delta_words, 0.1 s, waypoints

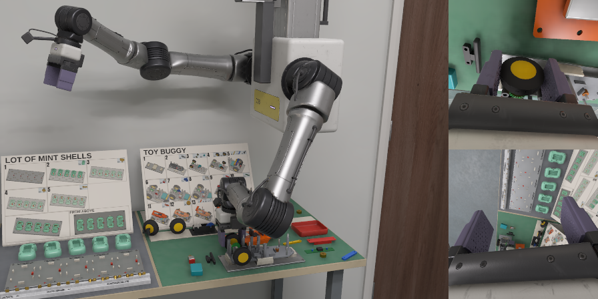R -445 163 1299, -24 95 -19, -61 0 80, 94. L 37 664 1409, 0 100 0, 96 0 29, 54. Base. Camera 1496, 1 25 97, 100 -2 0

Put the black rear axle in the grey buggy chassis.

R right 0 L down 9 tipaway 0 close 9 B500500500
